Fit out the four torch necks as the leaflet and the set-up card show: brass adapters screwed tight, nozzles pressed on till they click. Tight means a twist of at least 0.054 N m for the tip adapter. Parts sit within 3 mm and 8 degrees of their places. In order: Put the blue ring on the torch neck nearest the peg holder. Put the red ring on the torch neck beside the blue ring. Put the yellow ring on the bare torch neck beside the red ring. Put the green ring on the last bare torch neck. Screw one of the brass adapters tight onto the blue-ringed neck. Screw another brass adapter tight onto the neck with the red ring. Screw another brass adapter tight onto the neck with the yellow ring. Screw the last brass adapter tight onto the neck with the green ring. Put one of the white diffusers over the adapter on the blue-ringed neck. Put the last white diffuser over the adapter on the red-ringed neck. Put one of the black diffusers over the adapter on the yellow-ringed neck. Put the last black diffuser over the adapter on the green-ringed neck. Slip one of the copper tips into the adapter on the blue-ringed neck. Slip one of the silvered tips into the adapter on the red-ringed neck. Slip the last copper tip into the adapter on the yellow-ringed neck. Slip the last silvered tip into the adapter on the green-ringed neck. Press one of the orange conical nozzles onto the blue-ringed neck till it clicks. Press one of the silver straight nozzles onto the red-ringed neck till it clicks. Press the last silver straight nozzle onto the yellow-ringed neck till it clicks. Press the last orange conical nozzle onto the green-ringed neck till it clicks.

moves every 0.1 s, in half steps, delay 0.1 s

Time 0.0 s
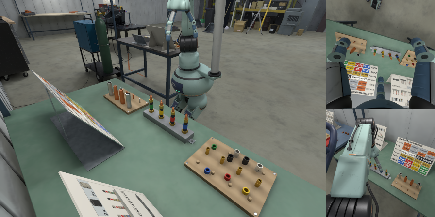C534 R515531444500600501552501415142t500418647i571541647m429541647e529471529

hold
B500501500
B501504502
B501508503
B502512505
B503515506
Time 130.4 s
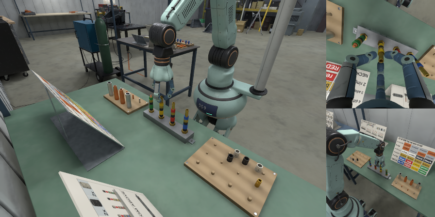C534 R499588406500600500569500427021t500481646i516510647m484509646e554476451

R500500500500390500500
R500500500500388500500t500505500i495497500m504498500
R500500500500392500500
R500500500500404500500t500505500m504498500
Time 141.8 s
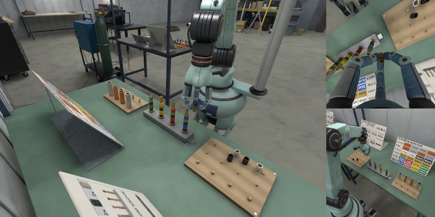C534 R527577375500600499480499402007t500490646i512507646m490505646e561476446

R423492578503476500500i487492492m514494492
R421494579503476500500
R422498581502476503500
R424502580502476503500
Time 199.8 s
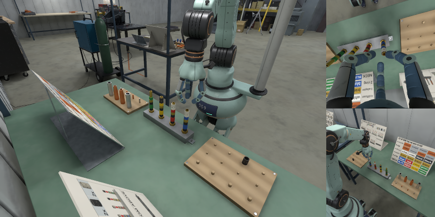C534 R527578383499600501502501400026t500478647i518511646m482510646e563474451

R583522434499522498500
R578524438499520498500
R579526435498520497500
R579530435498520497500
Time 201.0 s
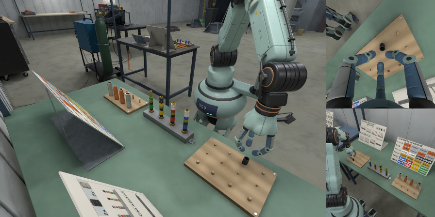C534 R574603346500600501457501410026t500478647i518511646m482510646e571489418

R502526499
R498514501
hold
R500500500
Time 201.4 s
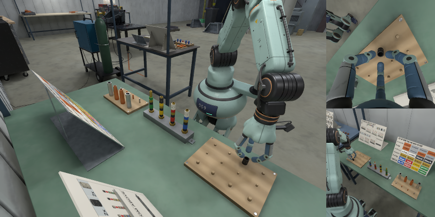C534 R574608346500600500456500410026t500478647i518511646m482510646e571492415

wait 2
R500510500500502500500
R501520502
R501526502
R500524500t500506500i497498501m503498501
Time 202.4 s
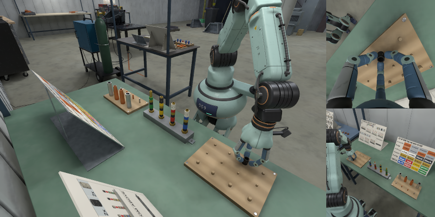C534 R574613346500600500455500411019t500484647i516509647m485509647e571495412

Rt500501500i499499500m502499500
Rt500504497i494496496m506497496
R500498500t500508495i489493493m511494493
R500480500t500512493i485491490m514492491
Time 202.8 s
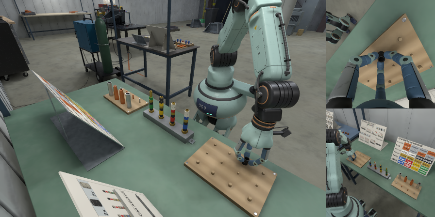C534 R574613346500600500455500411015t500486647i515508648m487508647e571494412

R497456502500498500500i485492492
R483434514498492501500t500511495i486493492m513493493
R465422527500486500500
R448426541500484500500
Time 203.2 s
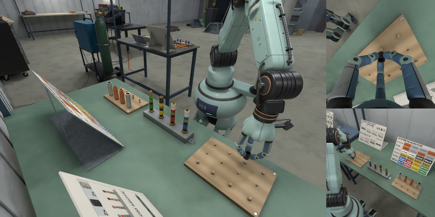C534 R573604347500600499458499409013t500487646i514508646m487507646e571490417

R438438551500484500500
R431446558503482500500
R426450562503482500500
R425458560501482502500
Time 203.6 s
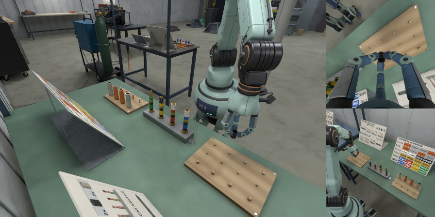C534 R560590358501600499470500405013t500487646i514508646m487507646e567481432

R422462562501482502500
R423464564501482502500
R423468564501482502500
R418470565503482500500
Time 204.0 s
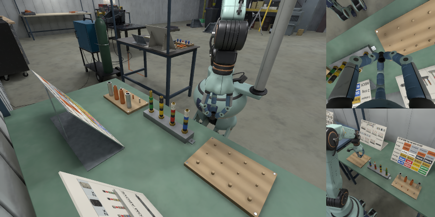C534 R543581372501600499483499401013t500487646i514508646m487507646e564475445

R417472566503484500500
R417474566501484502500
R418478567502482503500
R418480567502482503500
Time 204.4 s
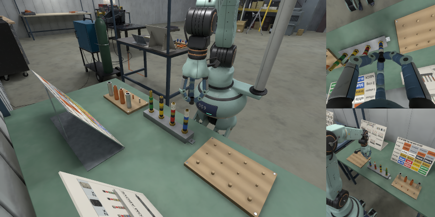C534 R526575386501600499496499400013t500487646i514508646m487507646e564473454

R416484568501482502500
R417486566501482502500
R415490567501482502500
R416498568504482502500
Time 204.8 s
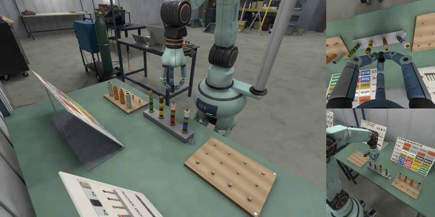C534 R508571401501600499510499401013t500487646i514508646m487507646e563472458

R418508567504484502500t500510495i486493492m514494492
R430522557501486502500
R445536543501486502500
R470536523
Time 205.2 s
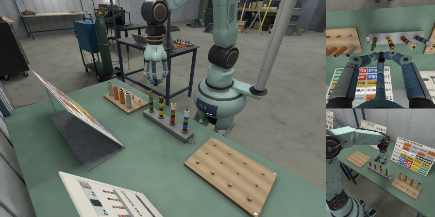C534 R491572415501600499523499403013t500487646i514508646m487507646e557474457

R489530508501496502500
R500518500
hold
R500502500
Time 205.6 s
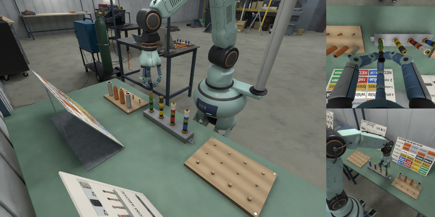C534 R487579418501600500527500404013t500487646i514508646m487507646e553475456

hold
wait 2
R500502500
R498506501
R497508502
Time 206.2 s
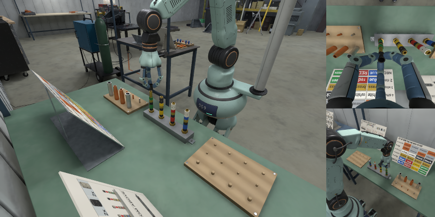C534 R487579418500600500527500404013t500487646i514508646m487507646e553475456

R497508500
R500510500
R500512500
R500510500
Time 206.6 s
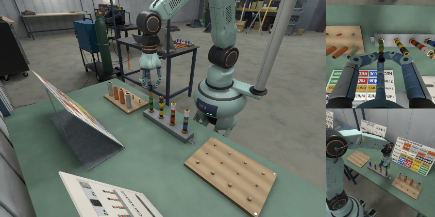C534 R487581418500600500527500404013t500487646i514508646m487507646e552475455

R500510500
R500512500i485493492m514495493
R500512500
R500510500
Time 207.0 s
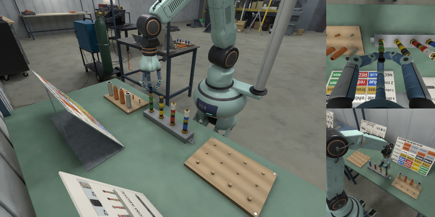C534 R487584418500600500527500404013t500487646i514508646m487507646e551476455

R500510500
R500510500
R500510500
R500510500
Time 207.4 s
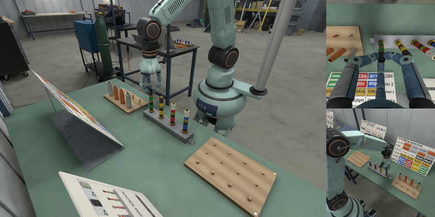C534 R487586418500600500527500404013t500487646i514508646m488508646e550476454

R500510500
R500510500
R500510500
R500508500
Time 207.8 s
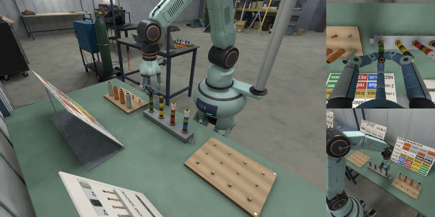C534 R487588418500600500527500404013t500487646i514508646m488508646e549477453

hold
R500500500
hold
hold
hold
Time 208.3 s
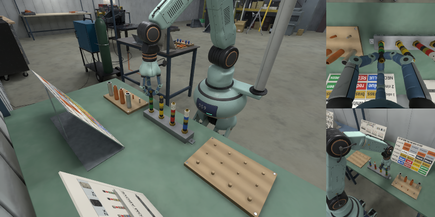C534 R487589418500600500527500404013t500487646i514508646m487508646e549477453

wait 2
Rt500509496m513494493
Rt500504498i493497497m507497497
R500500500t500499500i501500500m500501500
Rt500498500i502501500m498501500
Rt500496500i504502500m496502500
Rt500493500i505503500m495503500
Rt500493500m495503500
Rt500496500i501501500m497501500
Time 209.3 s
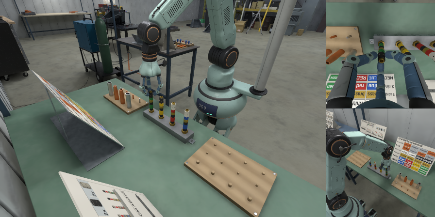C534 R487589418500600500527500404024t500481646i518511647m483510646e549477453

Rm499500500
Ri499499500
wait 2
R500478500
R498458501t500505500i496497500m504498500
R492452510500496500500
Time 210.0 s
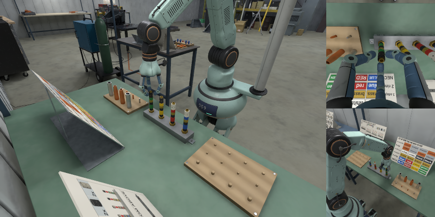C534 R487587418500600500527500404027t500479646i519511647m481511646e550477454

R483458524500490500500i496498500m504498500
R464482547500484500500t500503499i495497498m504497498
R448508566502480499500t500501500i499500500m500499500
R441524576502478499500t500499500m500500501
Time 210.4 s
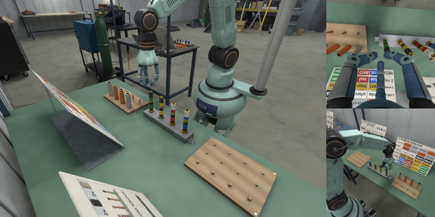C534 R482579424500600500534500406017t500484646i514508647m485509646e552475456

R441534576501478502500t500499501
R444542573501478502500
R444546571501476502500m501500500
R446554569501476502500
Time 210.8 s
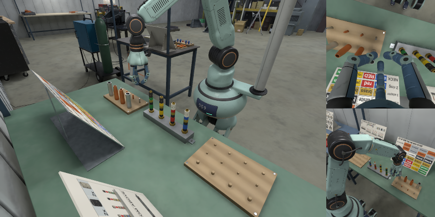C534 R470586440501600500549499413017t500483647i514508647m485509647e542479458

R451560563501478502500
R463564548501480502500
R479562529501484502500
R491548511501492502500
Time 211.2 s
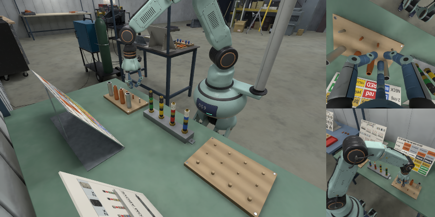C534 R459599453501600499563499423017t500483647i514508647m486509647e529486461

R498532504
R500516500
R500506500
hold
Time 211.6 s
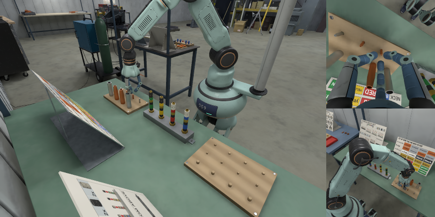C534 R458606455500600500566500425017t500483647i514508647m486509647e525489461

hold
hold
R501516494
R501530492
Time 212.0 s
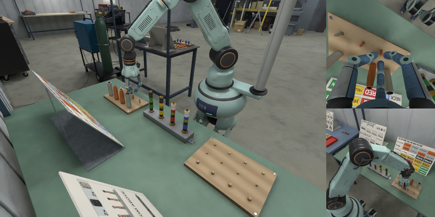C534 R458607455500600500566500425017t500483647i514508647m486509647e525489460

R501538494
R500536497t500506500i496497500m505497500
R500522500
R500508500t500506500i495497500m505497500
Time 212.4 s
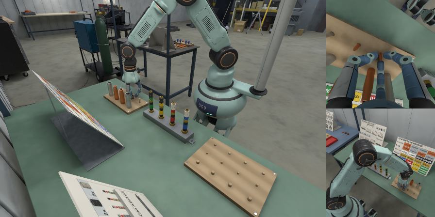C534 R458614454500600500566500425013t500486647i513507647m487508647e521492459

Rt500506500i495497500m506497500
Rt500506500i495498500m505497500
Rt500502498i497499498m503498498
Rt500505496i493496495m507495494
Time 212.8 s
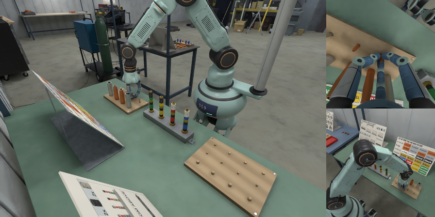C534 R458615454500600500566500425005t500491648i510505648m491506649e521492459

R500498500t500508494i489494492m511493491
R500476500t500509495i489493493m512493492
R500452500i489494494m511494494
R503432498500502500500
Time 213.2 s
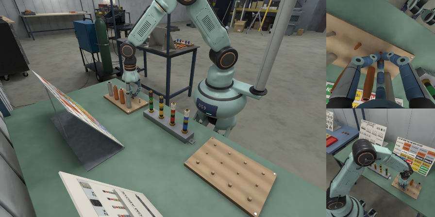C534 R458611454500600500566500425003t500491646i509505646m492505646e522491459

R507420493500504500500
R522416475500508500500
R539416455500512500500
R554426441500512500500
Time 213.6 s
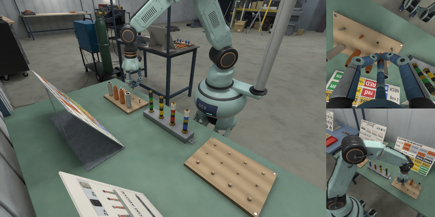C534 R462594450499600500562500422003t500491646i509505646m492505646e532484460

R559438434500512497500
R564446428500512497500
R568454426499512498500
R571462424499514498500
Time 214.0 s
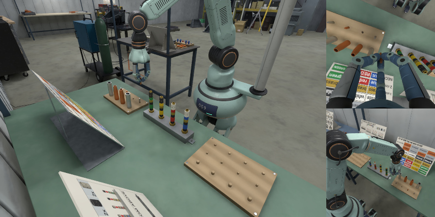C534 R475580435499600501555501416003t500491646i509505646m492505646e547477458

R571466421499514498500
R573470420499512498500
R571476421499512498500
R574480417498512497500
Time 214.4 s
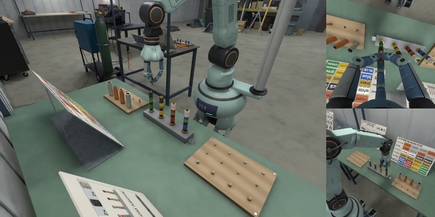C534 R491573418499600501546501411003t500491646i509505646m492505646e558473458

R572482418498512497500
R574486417499512498500
R574492417497514500500
R575498416497514500500
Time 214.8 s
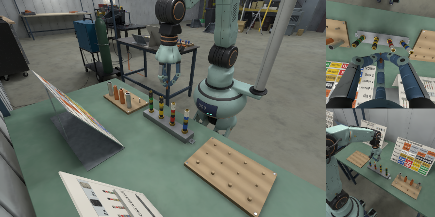C534 R507569400499600501538501407003t500491646i509505646m492505646e562472457

R573506420499512498500
R564522428498510497500
R550534443498510497500
R528536466
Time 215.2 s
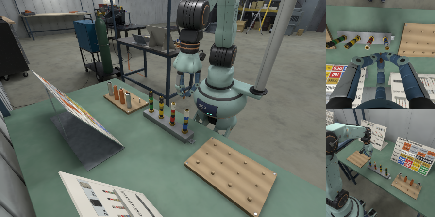C534 R522572384500600501529501404003t500491646i509505646m492505646e563473453

R509532489499502498500
R502520499
hold
R500502500
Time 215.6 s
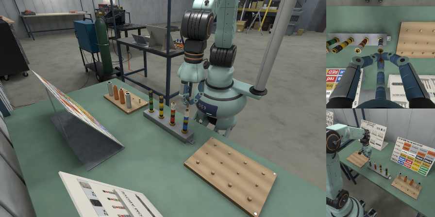C534 R524577381500600500527500404003t500491646i509505646m492505646e561475449

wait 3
R500502500
R500506500
R500508500
R500510500t500508496i488495493
